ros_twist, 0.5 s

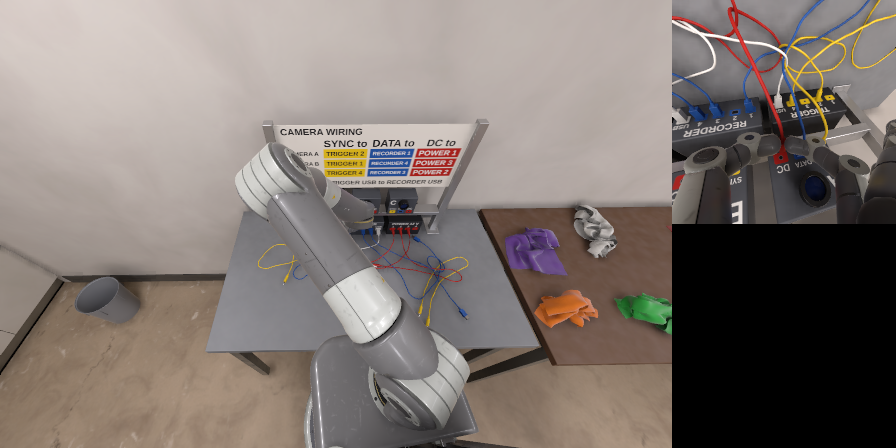R 648 45 170, 54 15 -83, 14 95 26, 4, tips 0 -16 159, 30 126 156, 0 11 161, -30 126 155. Base. Camera 14 146 988, 61 -9 -79, -14 -99 0

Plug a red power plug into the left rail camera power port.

twist: {linear: {x: 0.052, y: -0.010, z: -0.001}, angular: {x: -0.02, y: 0.00, z: 0.02}}
gripper: {position: 0.000}
thumb: {thumb_x: 0.000, thumb_y: 0.000, thumb_z: 0.000}
index: {index_x: 0.000, index_y: 0.000, index_z: 0.000}
middle: {middle_x: 0.000, middle_y: 0.000, middle_z: 0.000}
ring: {ring_x: 0.000, ring_y: 0.000, ring_z: 0.000}
cmd_vel: {linear: {x: 0.000, y: 0.000}, angular: {z: 0.000}}
